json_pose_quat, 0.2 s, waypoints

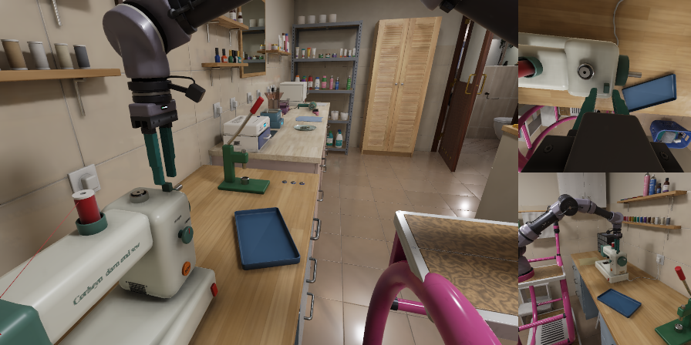R 206 633 308, 0 0 -100, 100 0 0, 29. Camera -200 332 499, 89 25 -37, 26 -97 -2
{"arm": {"position": [0.206, 0.633, 0.308], "rotation": [0.001, 0.707, 0.707, 0.000], "gripper": 0.029}}

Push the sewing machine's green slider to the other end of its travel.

{"arm": {"position": [0.205, 0.633, 0.295], "rotation": [0.001, 0.709, 0.705, -0.002], "gripper": 0.026}}
